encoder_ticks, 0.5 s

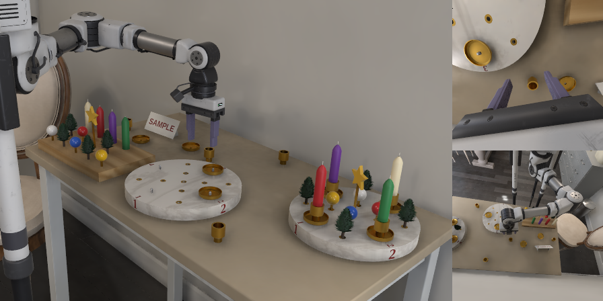R joints -28 95 93 112 86 85 96, 647 -218 78, 0 -1 -100, 0 100 -1, 67. Torso joints 616. Base. Camera -397 -1040 575, 76 54 -37, 59 -80 5
1727,3131,3103,3324,3028,3012,3146,67,616,0,0,2048

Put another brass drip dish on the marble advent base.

1612,3120,3120,3245,3036,3007,3339,67,616,0,0,2048
